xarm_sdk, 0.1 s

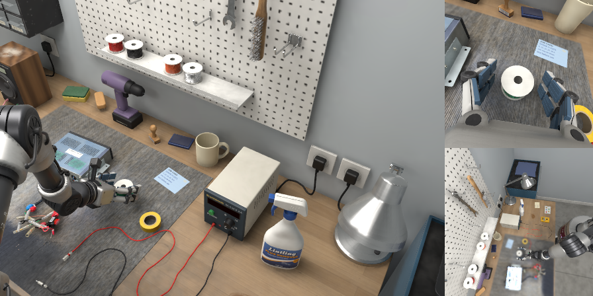R 588 285 43, 79 4 -61, 5 -100 0, 88. Camera 47 -393 998, 62 37 -69, 53 -84 3
arm.set_servo_cartesian([587.7, 285.0, 42.9, -179.8, -52.0, 2.8])
arm.set_gripper_position(623)

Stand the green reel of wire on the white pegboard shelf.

arm.set_servo_cartesian([587.6, 285.1, 42.9, -179.8, -52.0, 2.7])
arm.set_gripper_position(340)
